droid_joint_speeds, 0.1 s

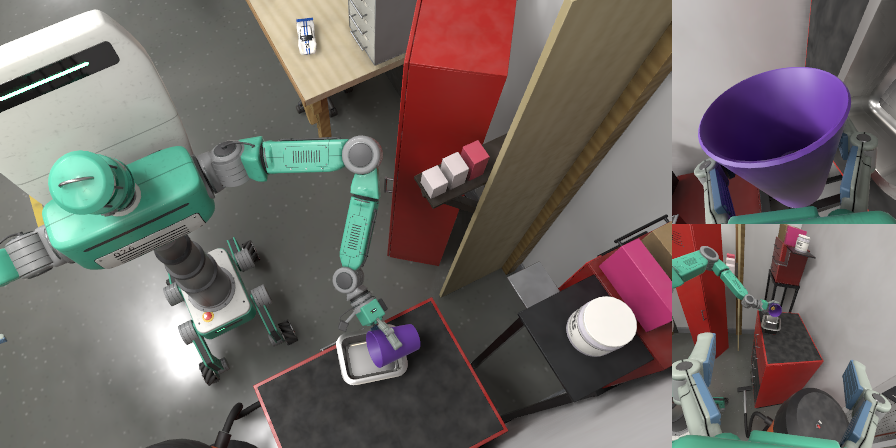R joints 153 72 70 103 -23 -62 146, 399 -297 1495, 32 90 -31, 95 -32 4, 116. L joints 113 64 40 110 -10 46 40, 640 457 1061, 96 9 -26, -23 -22 -95, 91. Torso joints 391. Base. Camera 861 274 2584, -37 13 -92, 45 89 -5

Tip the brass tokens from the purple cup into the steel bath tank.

[0.00, 0.00, 0.00, 0.00, 0.00, 0.00, 0.00, 0.00, 0.32, -0.20, -0.47, 0.01, -0.05, 0.06, -0.98, 0.32, 0.000, 0.000, 0.000, 0.00]
